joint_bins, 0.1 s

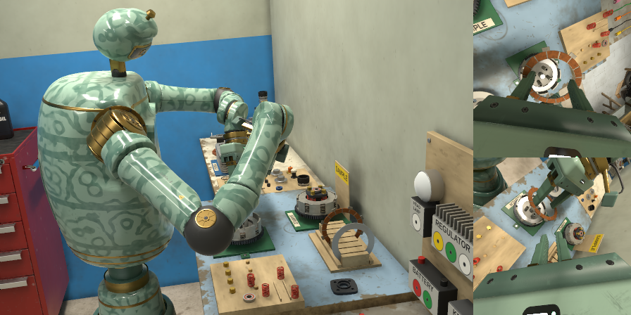R joints 51 50 -30 123 131 -104 -59, 396 -147 1093, 1 67 -74, 48 65 59, 16. L joints 84 22 -85 120 102 -86 87, 348 -40 1006, 1 -40 -92, -58 -75 32, 64. Torso joints 353. Base. Camera 186 -1340 1519, 11 94 -31, 99 -14 -7

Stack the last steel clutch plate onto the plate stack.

144 129 112 116 129 124 163 38 136 114 115 118 138 118 148 156 128 128 128 128
